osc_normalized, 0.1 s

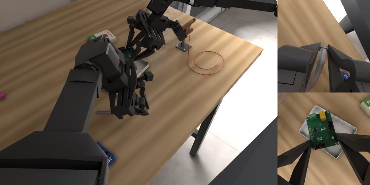R 563 -38 83, 22 46 -86, 90 -44 -1, 54. L 388 63 68, -32 -35 -88, -75 66 1, 16. Camera 136 309 530, 49 -44 -75, -64 -77 3

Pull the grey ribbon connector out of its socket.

[0.025, -0.008, -0.039, -0.003, 0.009, -0.039, -0.33, -0.012, -0.010, -0.028, 0.012, -0.007, -0.005, 0.81]
